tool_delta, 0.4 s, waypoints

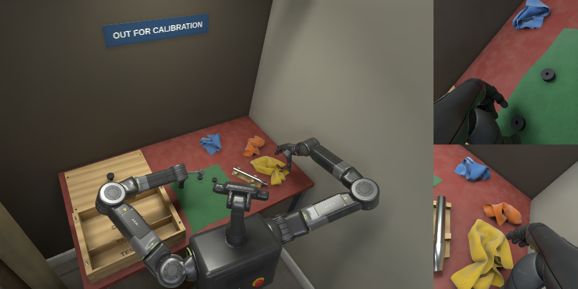R 429 1027 971, 0 100 0, -40 0 92, 96, tips 15 -12 123, 21 106 124, 4 106 125, -13 107 122, -28 104 102. L -83 1126 880, 0 100 0, 15 0 -99, 30, tips 15 -16 124, 16 -78 126, 6 -44 75, -10 -40 66, -22 -39 60. Base. Camera 2026, 6 69 72, 100 -9 0

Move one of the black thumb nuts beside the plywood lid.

R500500500500500500500 L500500537500500500501t500501501i500500500m500500500r500500500l501499499
